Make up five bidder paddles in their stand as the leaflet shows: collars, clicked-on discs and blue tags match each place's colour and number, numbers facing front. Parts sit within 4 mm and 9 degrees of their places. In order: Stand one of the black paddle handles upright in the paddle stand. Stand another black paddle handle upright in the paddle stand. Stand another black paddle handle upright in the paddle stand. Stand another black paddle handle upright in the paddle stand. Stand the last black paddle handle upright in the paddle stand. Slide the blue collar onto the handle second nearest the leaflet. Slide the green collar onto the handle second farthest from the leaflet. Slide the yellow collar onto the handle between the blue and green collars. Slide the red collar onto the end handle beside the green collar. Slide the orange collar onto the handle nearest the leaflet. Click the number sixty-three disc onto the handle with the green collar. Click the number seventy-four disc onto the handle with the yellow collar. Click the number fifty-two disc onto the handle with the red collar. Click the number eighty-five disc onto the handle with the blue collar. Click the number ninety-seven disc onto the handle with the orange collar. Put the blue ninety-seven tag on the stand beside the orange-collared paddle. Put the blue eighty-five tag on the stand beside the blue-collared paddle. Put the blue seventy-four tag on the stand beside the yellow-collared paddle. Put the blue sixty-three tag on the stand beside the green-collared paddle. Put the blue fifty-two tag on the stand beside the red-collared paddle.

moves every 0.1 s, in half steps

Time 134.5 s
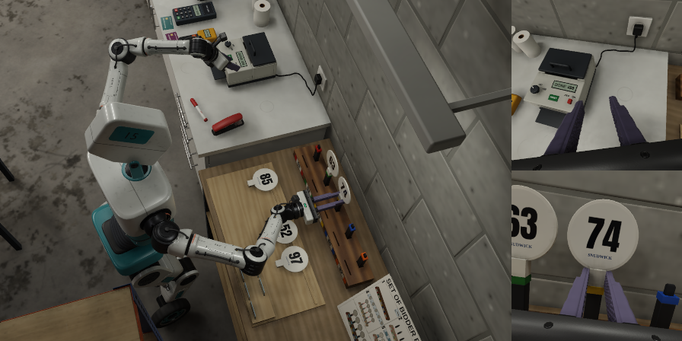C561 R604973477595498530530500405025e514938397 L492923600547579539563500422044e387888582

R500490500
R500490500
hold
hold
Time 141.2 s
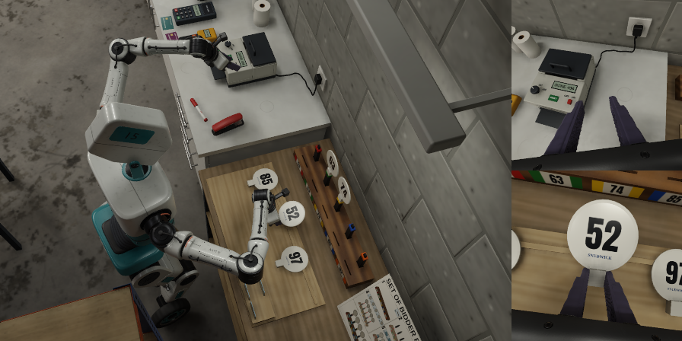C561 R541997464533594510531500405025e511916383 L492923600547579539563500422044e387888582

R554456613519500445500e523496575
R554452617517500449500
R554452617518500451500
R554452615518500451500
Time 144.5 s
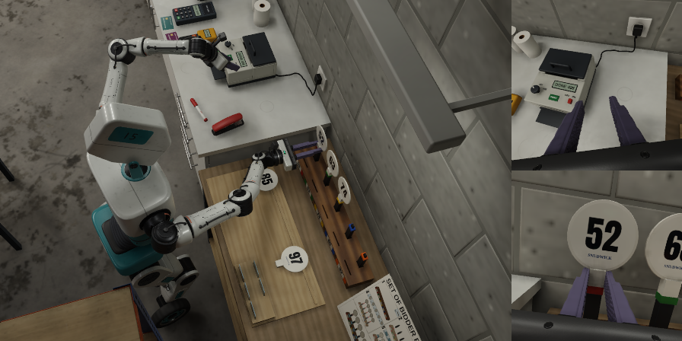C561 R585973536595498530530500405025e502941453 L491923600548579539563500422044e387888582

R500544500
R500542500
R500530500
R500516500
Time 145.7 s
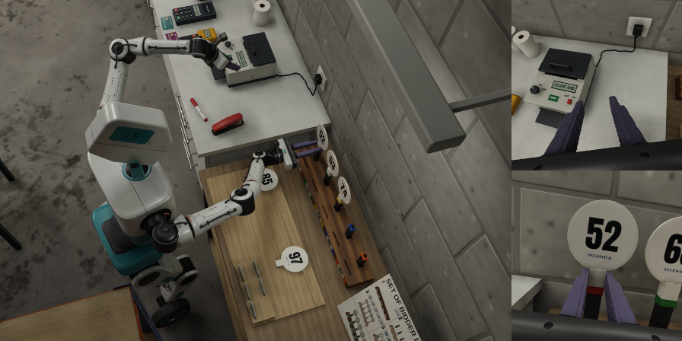C561 R585972536595500530530500405025e503937452 L492923600547579539563500422044e387888582

R500508500500500500517
R498508498
hold
R500502500
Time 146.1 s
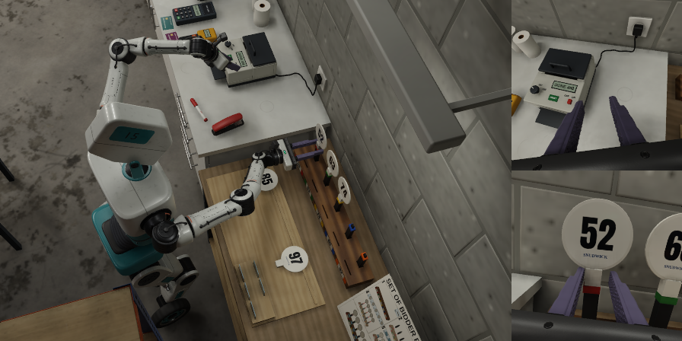C561 R585973536595500530530500405042e503938452 L492923600547579539563500422044e387888582

R498500498
R480502494
R461502488498500502500
R447508481497500513500
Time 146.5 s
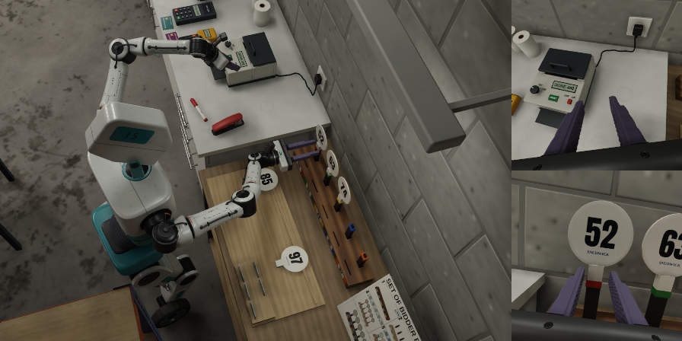C561 R579974535595502530530500405042e505936450 L492923600547579539563500422044e387888582

R438514477493500526500
R437524473487502542500
R434532471483502553500
R423536468482500557500e518456463
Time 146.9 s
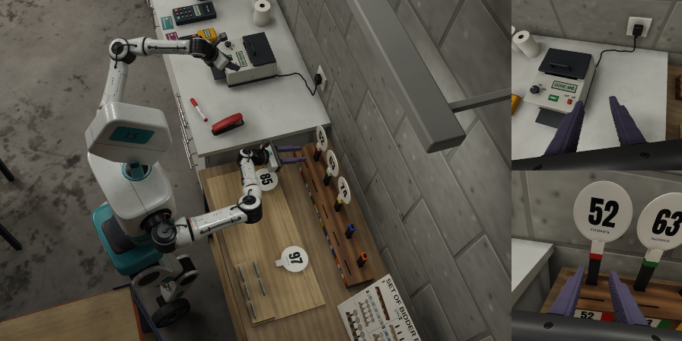C561 R567979529591530528530500405042e510929441 L492923600547579539563500422044e387888582

R414540464480498560500e515460466 Le500500500
R407540461480500560500e512470469 Le502502500
R401542458480500560500e509482474 Le502502500
R396538457480500560500
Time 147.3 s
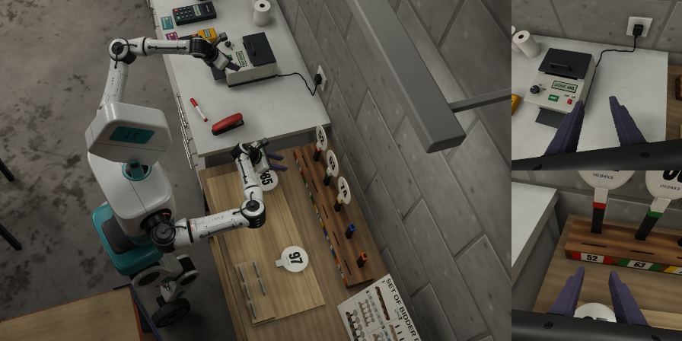C561 R544988520565573521531500405042e513922434 L492923600547579539563500422044e387888582

R396536457480500560500
R401534458480500560500
R405534461480500560500
R417528465480500558500
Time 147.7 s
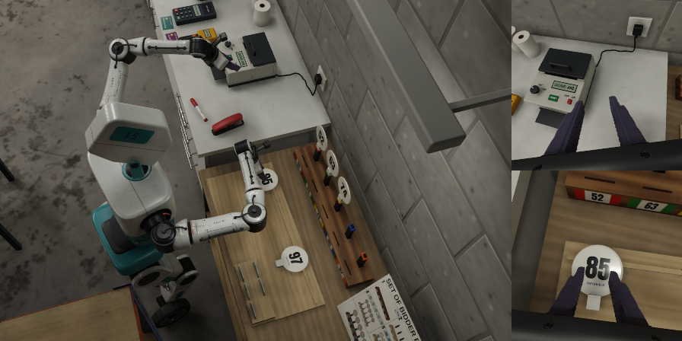C561 R523995511528596509531500405042e514923431 L492923600547579539563500422044e387888582

R430520470481500553500
R446514479487500542500
R464508487492500528500
R482504494495500515500
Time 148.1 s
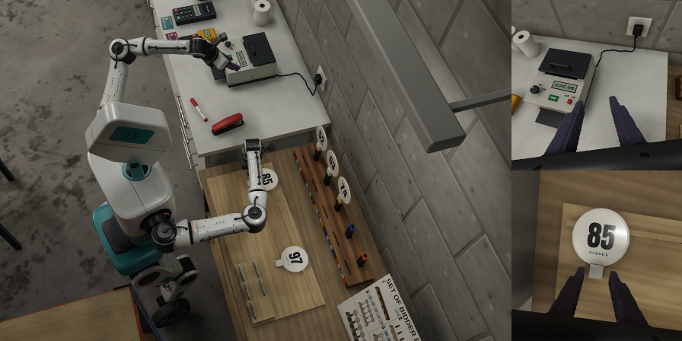C561 R514998507503600501531500405042e514927432 L492923600547579539563500422044e387888582

hold
hold
R500514500
R500528500e499508504
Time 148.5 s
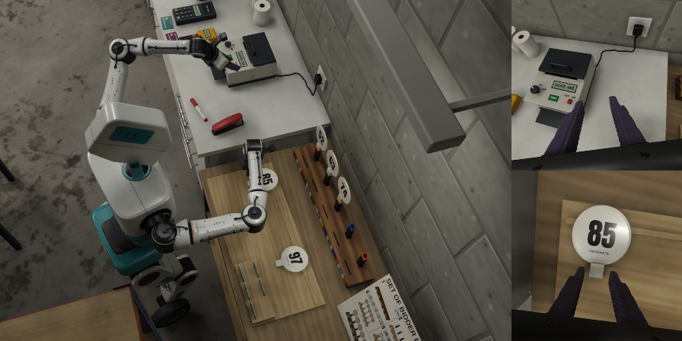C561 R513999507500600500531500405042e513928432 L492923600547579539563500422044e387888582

R500536500e499508504
R500536502
R500534500
R500526500500500500460
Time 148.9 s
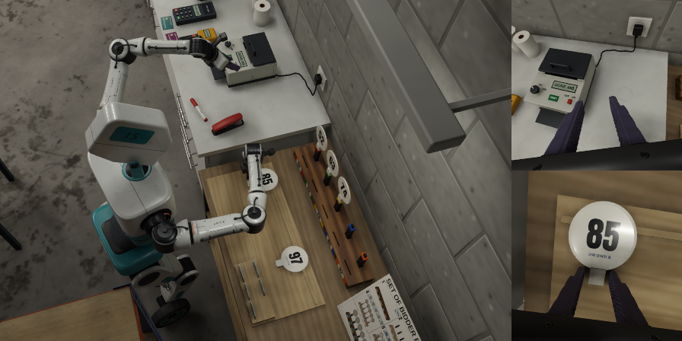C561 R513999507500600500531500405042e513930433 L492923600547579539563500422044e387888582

R500514500500500500460
R500506500500500500460
R500500500500500500460
hold
R500500500
R502496500
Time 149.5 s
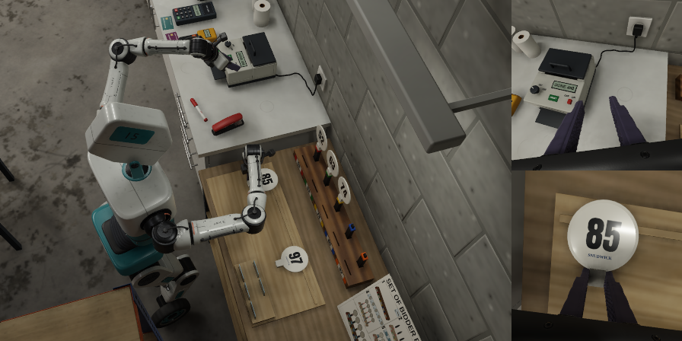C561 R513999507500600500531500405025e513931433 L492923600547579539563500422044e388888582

R507478496501500496500
R518460490504500489500
R548458469510500471500
R583460447516502453500
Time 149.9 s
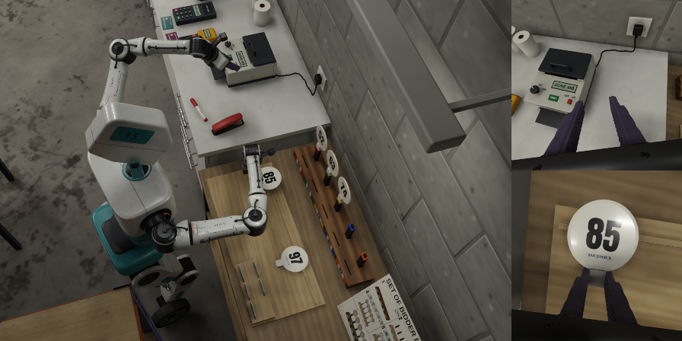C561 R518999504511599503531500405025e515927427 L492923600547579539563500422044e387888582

R604460432519502447500
R610460424517500447500
R612458422515500449500e497482392
R613456420514500454500
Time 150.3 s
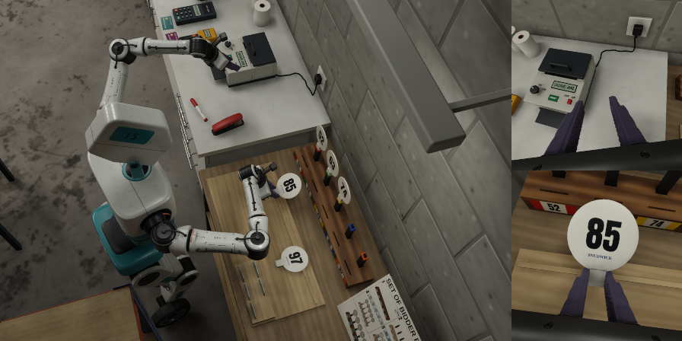C561 R542993488549586516531501405025e516923403 L492923600547579539563500422044e387888582

R613454420513500456500
R611456420513502456500
R609454421514502454500
R609454419514500454500
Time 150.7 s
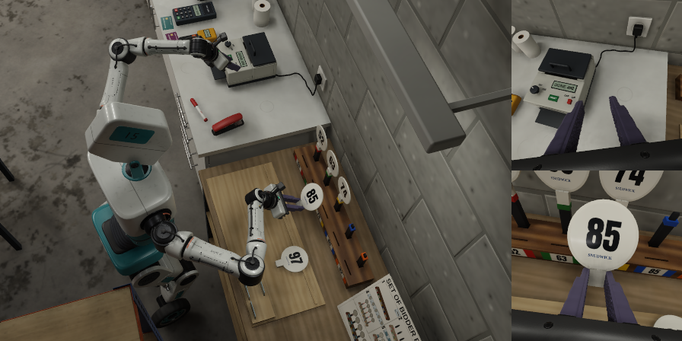C561 R563984473571567523531500405025e510924381 L492923600547579539563500422044e387888582

R609452419516500451500
R607450419515502449500
R605446419517502445500
R600448425518500443500e480522474
